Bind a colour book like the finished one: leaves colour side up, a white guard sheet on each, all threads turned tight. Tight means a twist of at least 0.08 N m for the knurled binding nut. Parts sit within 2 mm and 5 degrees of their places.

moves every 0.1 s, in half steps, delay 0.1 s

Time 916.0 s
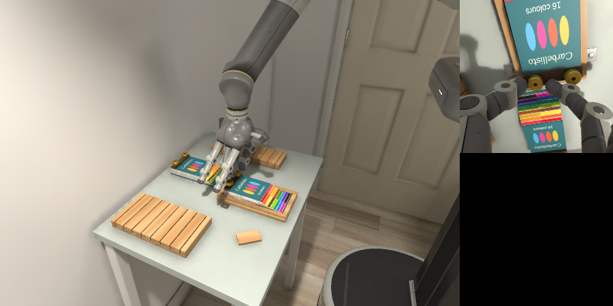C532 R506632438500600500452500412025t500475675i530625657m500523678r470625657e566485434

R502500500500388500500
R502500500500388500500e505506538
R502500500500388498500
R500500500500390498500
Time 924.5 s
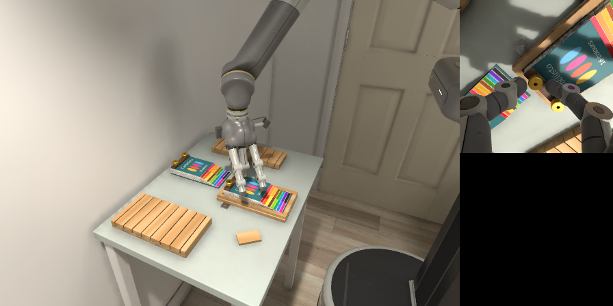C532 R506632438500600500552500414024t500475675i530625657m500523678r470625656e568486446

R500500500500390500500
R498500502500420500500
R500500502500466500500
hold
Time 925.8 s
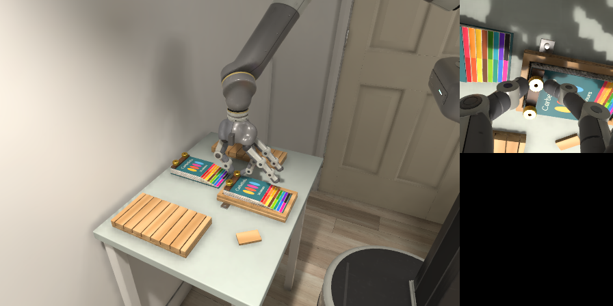C532 R506633438500600501593500464018t500478675i530625657m500519678r470625656e569488451

R500502500500604500500t500508497i500493506m500488495r500493506e493490463
R500502498500612500500i500492506r500492506
R500500498500612500500i500492506r500492506
R500500500500612500500i500492506r500492506
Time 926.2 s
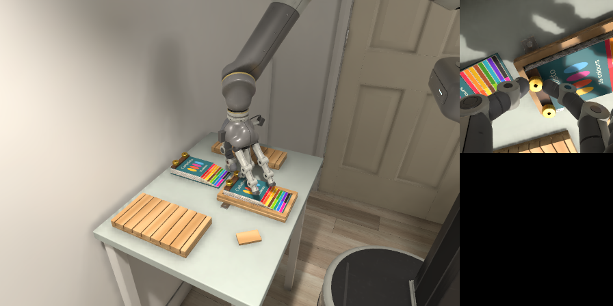C532 R506633438500600500550500413016t500479675i530618662m500518677r470618662e568487445

R500500500500612500500i500492505r500492505
R500500500500612500500i500492505r500492505e494496454
R500502500500612500500i500492505r500492505
R500500500500612500500i500492505r500492505
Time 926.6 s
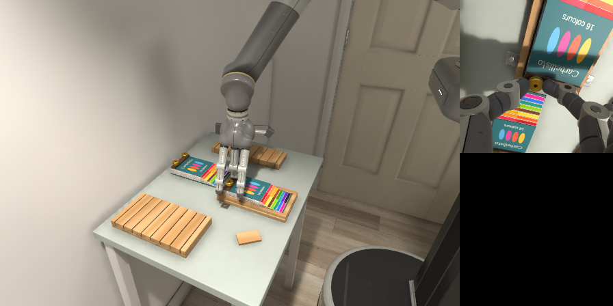C532 R506633438500600500466500406016t500479675i530608669m500518677r470608669e566486435

R500500500500612500500i500492505r500492505
R500500502500612500500i500492504r500493503
R500500502500612500500
R500502500500612500500e496508450
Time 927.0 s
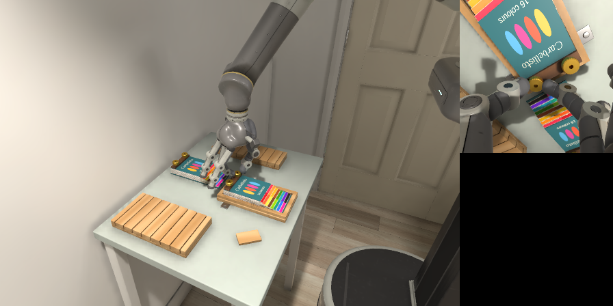C532 R506633438500600500406500465016t500479675i530599674m500518677r470599675e565486426

R500500500500612500500i500497501r500497501
R500500500500610500500
R502500502500610500500
R502500502500612500500
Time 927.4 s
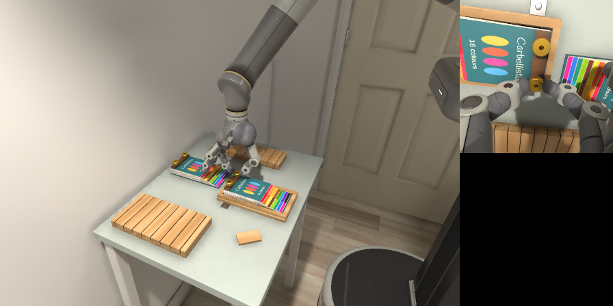C532 R506633438500600500418500558016t500479675i530595676m500518677r470595676e564488413

R502502500502612500500
R500500500502612500500e501522444
R500500500500612502500
R502500500500612502500
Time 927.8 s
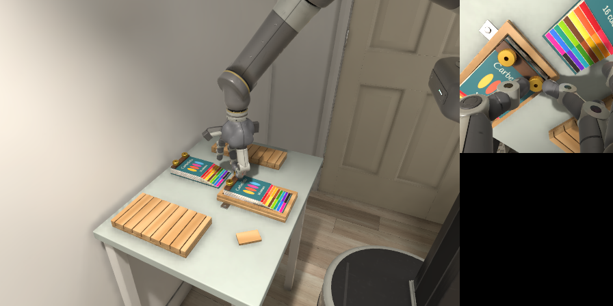C532 R506633438500600500492500600016t500479675i530594676m500518677r470594676e564493402

R502500500500612500500
R500502500500612500500
R500502498502612500500
R502500498502612500500e506538449
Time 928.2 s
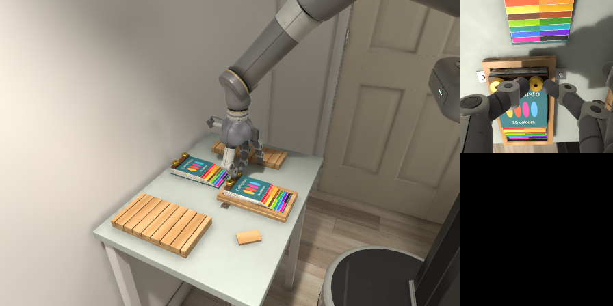C532 R506633438500600500563500578016t500479675i530594676m500518677r470594676e564497395

R500500498500610500500
R500500500500608500500
R500500500500606500500
R500500500500606500500
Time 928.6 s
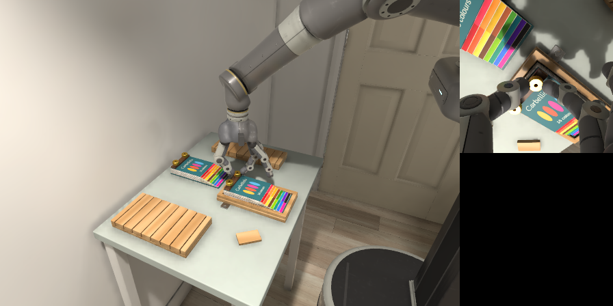C532 R506633438500600500600500494016t500479675i530594676m500518677r470594676e566507384

R500500500500606500500
R500500500500604500500e509544467
R500500500502590500500
R500500500502550500500
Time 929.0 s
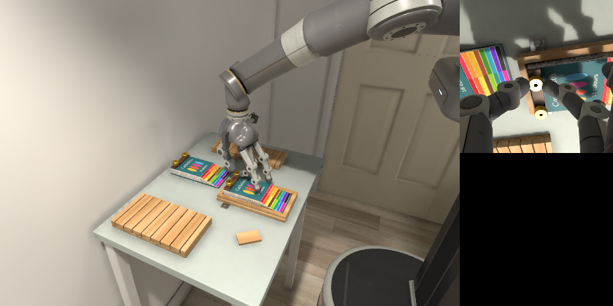C532 R506633438500600500571500430016t500479675i530594676m500518677r470594676e567514379

hold
hold
R500500500
Rt500505499m500493498
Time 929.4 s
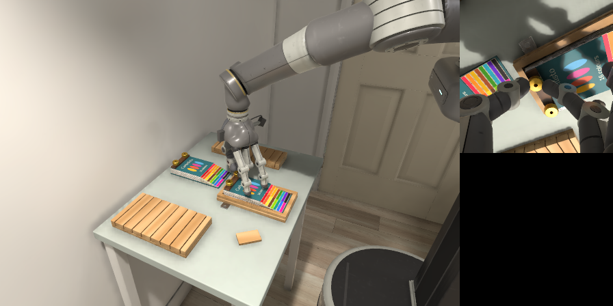C532 R506633438500600500554500416016t500479675i530594676m500518677r470594676e568516377

R500496500t500501500m500498500
R500494500498486500500t500499500m500501500
R500494500500446500500t500498500m500502500
R502498502500412500500
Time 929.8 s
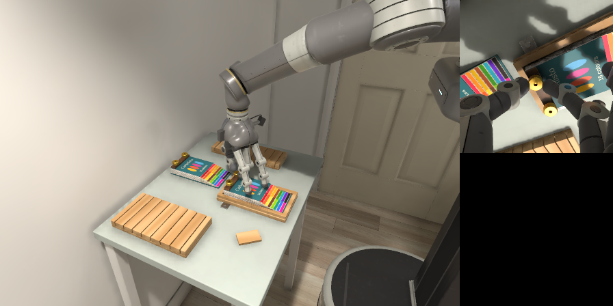C532 R506632438500600500562500422017t500478675i530594676m500519678r470594676e567514378

R502500502500398500500i500506497m500502500r500506498
R500500500500396500500t500499500i500518491m500502500r500518491
R500498500500396500500t500498500i500520489m500502500r500520489
R500498502500394500500i500518488m500502500r500516489
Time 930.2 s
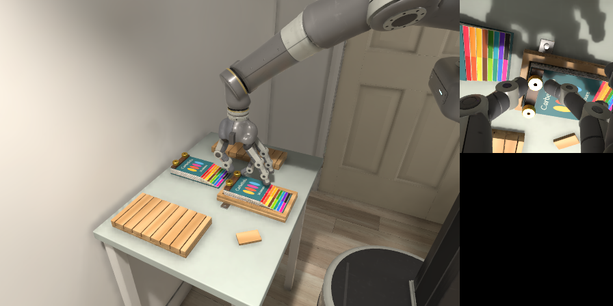C532 R506632438500600500599500488021t500477675i530606671m500521678r470606671e566505384

R500500502500392498500i500512491r500511491
R500500502500392498500i500510492r500510492
R500500500500390500500i500507494r500508494
R500498500500388500500r500505496e497470538
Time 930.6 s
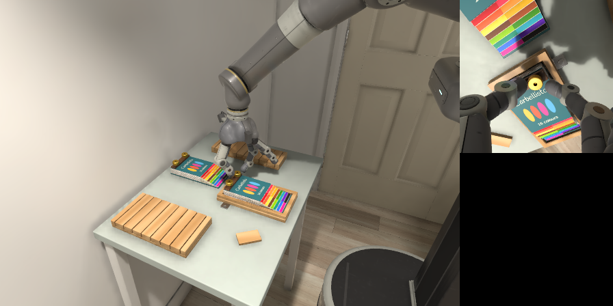C532 R506632438500600500575499566024t500475675i530622660m500522678r470622659e565497393

R500498500500386500500
R498500500498388500500
R500500500498388498500r500502498
R500500502500386500500
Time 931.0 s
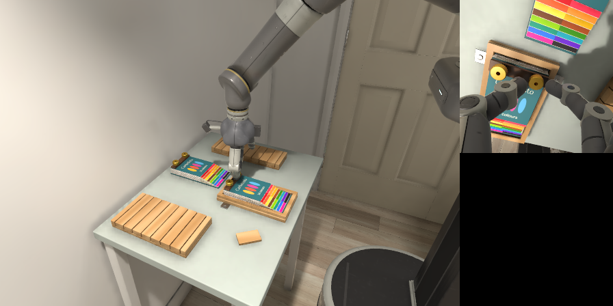C532 R506632438500600500509500600024t500475675i530624657m500523678r470623659e564493401

R500498500500386500500
R500500500500388500500
R498500500500388500500
R500500500500386498500e502490542
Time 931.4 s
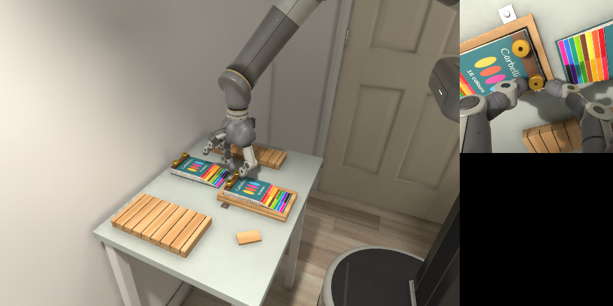C532 R506632438500600500421499562024t500475675i530624657m500523678r470623659e565487415

R500498498500386498500
R502500498500388500500
R502500500498388500500
R502500502498388498500
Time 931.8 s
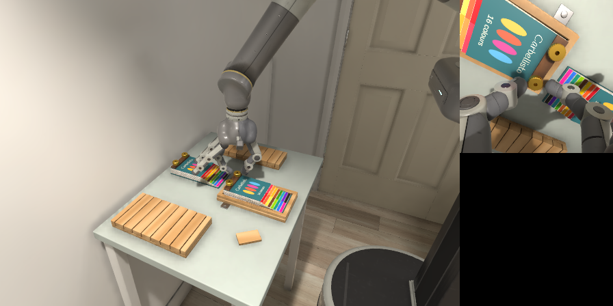C532 R506632438500600501401500489024t500475675i530624657m500523678r470623659e565485422

R500500500500388500500
R500500498500386500500
R500498500500386500500
R500500502500388500500e505502538
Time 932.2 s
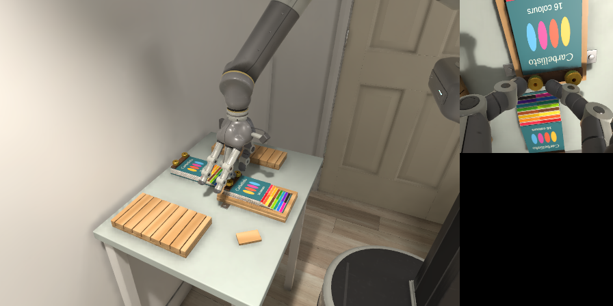C532 R506632438500600500445500417024t500475675i530624657m500523678r470623659e566485433

R502500500500388500500
R502500500500388500500
R502500502500388500500
R502502502500386498500
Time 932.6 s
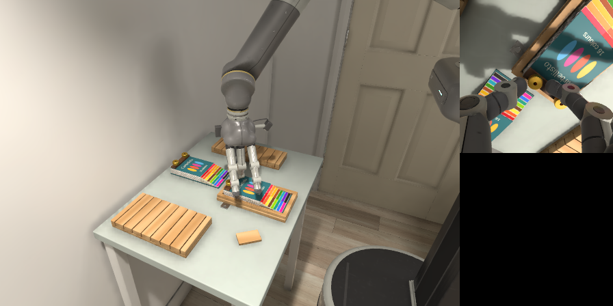C532 R506632438500600500539500408024t500475675i530624657m500523678r470623659e568486444

R500500500500418498500
R498500498500466500500
R500500498
hold
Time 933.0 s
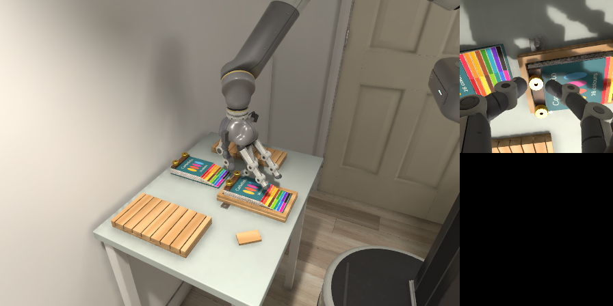C532 R506632438500600500578500437024t500475675i530624657m500523678r470623659e569487448

Rr500502498
R500502500t500504500m500496500
R500506500
hold
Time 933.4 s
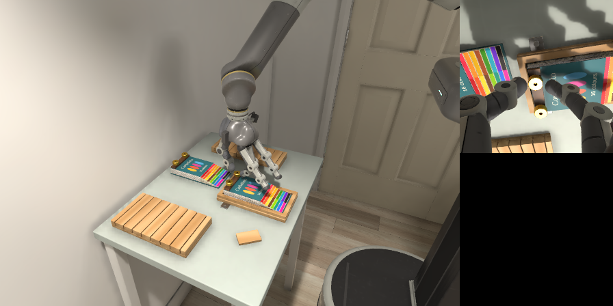C532 R506633438500600500577500437021t500476675i530624657m500521678r470622659e568488448

Rt500504500m500497500
R500500500500530500500t500501500i500499501m500497499r500502498
R500502500500578500500t500504498i500495504m500492497r500499501
R500502500500606500500t500507497i500493506m500488495r500495504e492492459
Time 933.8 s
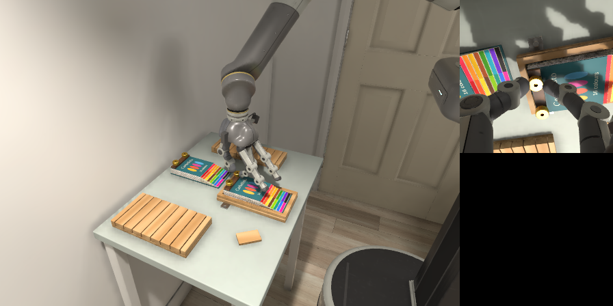C532 R506633438500600500565500424017t500479676i530624657m500519678r470622660e568487446

R500500500500614500500i500492506m500489496r500492507
R500500500500616500500t500507498i500492506m500489496r500491507
R500500500500616500500i500492506r500492506
R500500500500614500500i500492505r500492505
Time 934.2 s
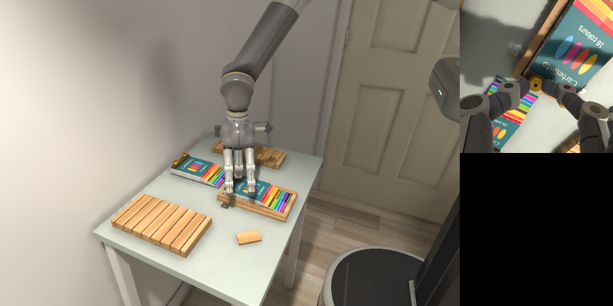C532 R506633438500600500482500402014t500479675i530615665m500517677r470614666e566486436

R500500500500614500500i500492505
R500500500500614500500i500492505r500495503
R500500500500614500500i500492505r500494503e495502446
R500500502500616500500i500492505r500493504
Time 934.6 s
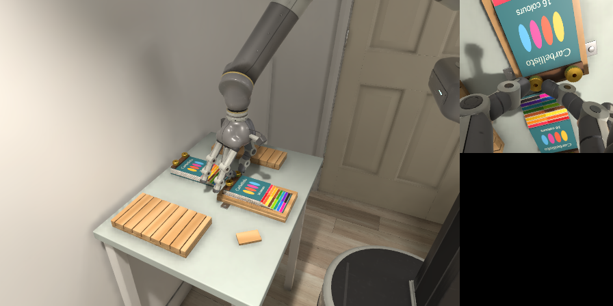C532 R506633438500600500413500451014t500480675i530605671m500517677r470606671e565486426

R500500500502616500500i500491504
R500500500500614500500r500495502
R502500502500614500500
R502500502500614500500
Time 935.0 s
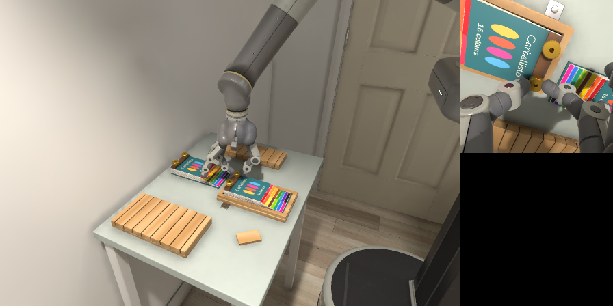C532 R506633438500600500407500538014t500480675i530595676m500517677r470598675e564488415

R500500500502614500500i500499501r500497501
R500500500502614500500
R500500500500614502500
R502500500500614502500
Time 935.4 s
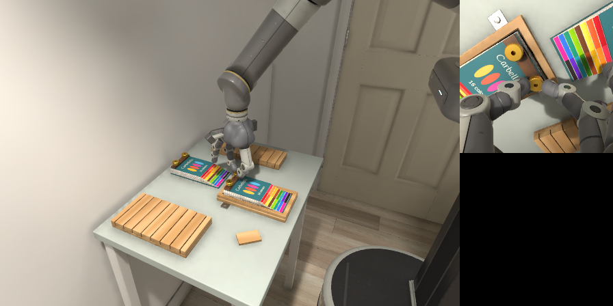C532 R506633438500600500471500596014t500480675i530595676m500517677r470595676e564492404

R502500500500616500500
R502500500500616500500
R502502500500614500500t500504499i500503499m500495499r500502499e503536447
R502504500500612500500t500503499i500508496m500496499r500507497
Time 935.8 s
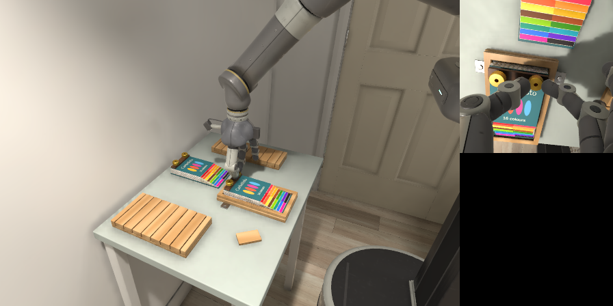C532 R506633438500600500556500583011t500481675i530594677m500515676r470595676e565498394

R500504498502612500500i500510495m500498500r500510495
R502506498502610498500i500509495r500509495
R502506498500606500500i500507496r500507496
R502506498500588500500i500505497
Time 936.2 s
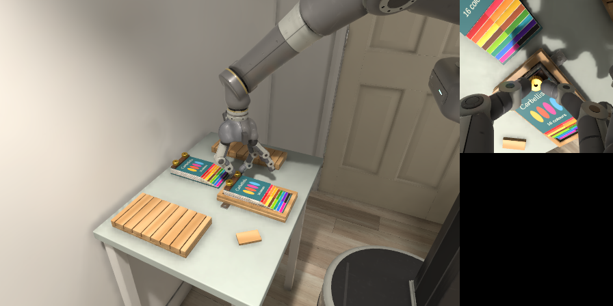C532 R506632438500600500599500512011t500481674i530604671m500516677r470605671e566506385

R502504500500546500500r500503498
hold
hold
R500500500500500500500i500501499r500501500
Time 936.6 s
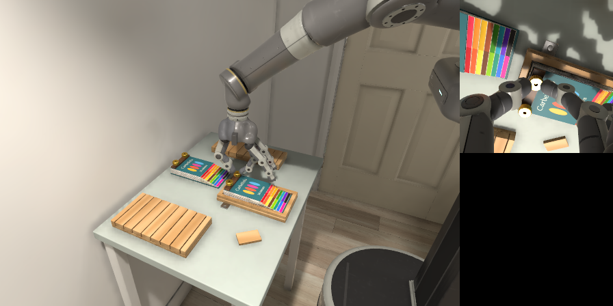C532 R506632438500600500598500481011t500482674i530608669m500516677r470608669e566507383

Rr500501500
Rt500502500m500496499
hold
R500500500500500500500m500496499
hold
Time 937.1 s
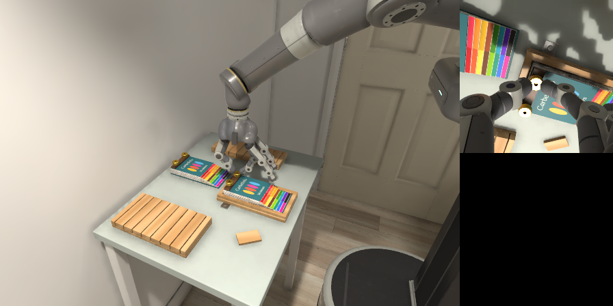C532 R506632438500600500598500481009t500482675i530609668m500515677r470609669e566507383

Rm500495499
Rt500502499
hold
Rt500501500m500498500
Rt500500501m500500499
Rt500498501m500502500
Rt500497500m500503500
Rt500495500m500504500
hold
Rm500503500
Rt500498500i500506496m500503500r500506496
